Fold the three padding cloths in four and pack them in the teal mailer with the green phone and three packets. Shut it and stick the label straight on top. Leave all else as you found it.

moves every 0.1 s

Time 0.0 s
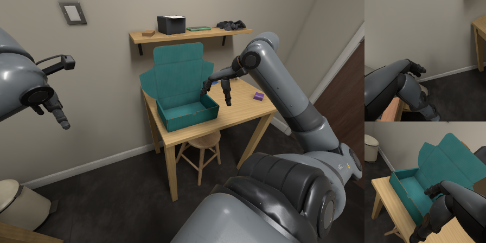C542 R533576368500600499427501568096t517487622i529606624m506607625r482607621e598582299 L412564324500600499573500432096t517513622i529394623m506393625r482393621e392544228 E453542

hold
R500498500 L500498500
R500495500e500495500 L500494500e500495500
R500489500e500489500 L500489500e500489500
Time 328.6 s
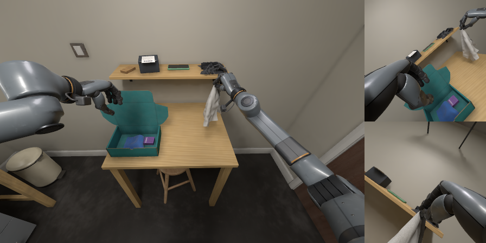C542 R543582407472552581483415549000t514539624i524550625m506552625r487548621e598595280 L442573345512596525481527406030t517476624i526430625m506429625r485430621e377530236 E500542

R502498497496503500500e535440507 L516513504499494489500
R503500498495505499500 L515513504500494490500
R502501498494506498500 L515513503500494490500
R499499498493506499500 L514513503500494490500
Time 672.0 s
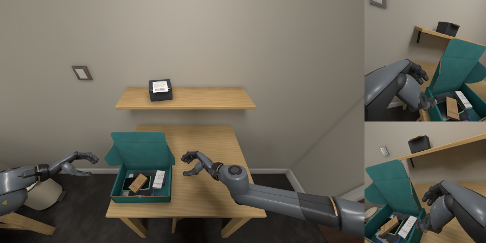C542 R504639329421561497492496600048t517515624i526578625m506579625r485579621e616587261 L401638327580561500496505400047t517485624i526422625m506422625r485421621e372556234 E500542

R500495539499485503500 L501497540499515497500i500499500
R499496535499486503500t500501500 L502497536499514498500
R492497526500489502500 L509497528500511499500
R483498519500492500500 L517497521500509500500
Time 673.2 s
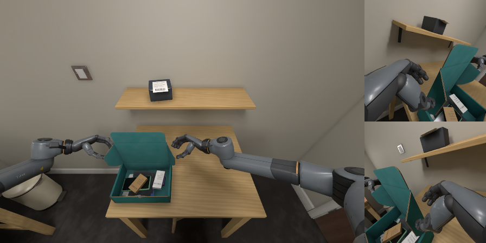C542 R494637346422558476468495595047t517515624i526578625m506579625r485579621e604585281 L411637344578559478470504405047t517485624i526422625m506422625r485421621e378574255 E500542

R496500500 L504500500
R492500499 L509500500
R489500499 L511500500
R489500500 L511500500
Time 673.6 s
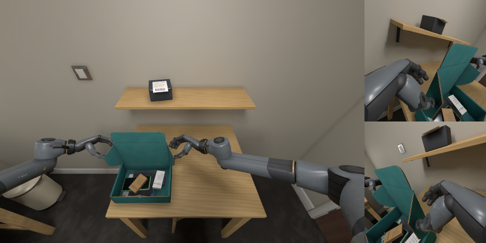C542 R490637345422558476468495595047t517515624i526578625m506579625r485579621e603585282 L414637344578559478470504405047t517485624i526422625m506422625r485421621e377573255 E500542

R489500500 L511500500
R488500500 L512500500
R488500500 L512500500
R489500500t501500500 L512499500
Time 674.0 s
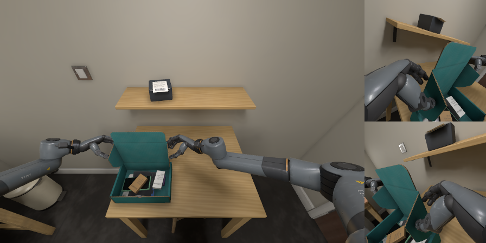C542 R485637345422558476468496595047t516515624i526578625m506579625r485579621e600586285 L419637344578559478470504405047t517485624i526422625m506422625r485421621e377573254 E500542

R489500499 L512499500
R489499500 L512500500
R492499500 L508500500
R496500499
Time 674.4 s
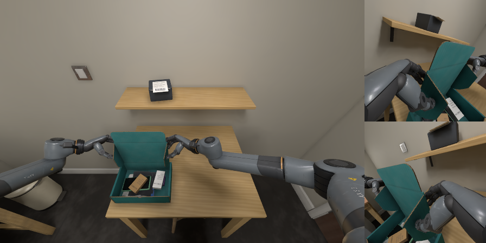C542 R482637345422558476468495595048t516515624i526578625m506579625r485579621e597586287 L423637344578559478470504405047t516485624i526422625m506422625r485421621e377573254 E500542

hold
Lt501499500
hold
R500500497502500500500 L500501498502500500500
R500500495504500500500 L500501495505500500500t502499500
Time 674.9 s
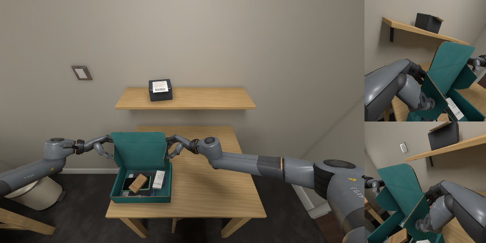C542 R482637345422559477468494594047t516515624i526578625m506579625r485579621e598586286 L423637344578559479470505405047t516485624i526422625m506422625r485421621e377573253 E500542

R500501492507500500500t501501500 L500501492507499500500
R500501491508500500500 L501501490508499500500
R500502489509500500500 L501502489508500500500t501499500
R500503489510500500500 L501503489509500500500
